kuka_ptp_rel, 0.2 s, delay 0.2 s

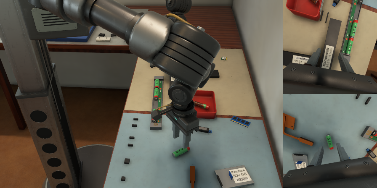R joints 78 46 -124 110 -51 -22 -54, 389 -328 68, 0 0 -100, -41 91 0, 43. L joints 68 23 -107 93 -50 -11 53, 446 92 60, -6 -30 -95, -98 18 0, 58. Torso joints 845. Base. Camera 225 -989 779, 5 79 -61, 99 -10 -4

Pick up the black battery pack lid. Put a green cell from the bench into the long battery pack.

R: PTP_REL {A1 -2.22, A2 -0.87, A3 -0.10, A4 -2.93, A5 2.06, A6 -0.11, A7 -3.03}
R: GRIP(38.9)
L: PTP_REL {A1 -1.30, A2 -0.50, A3 -0.37, A4 -2.43, A5 1.19, A6 0.29, A7 -1.90}
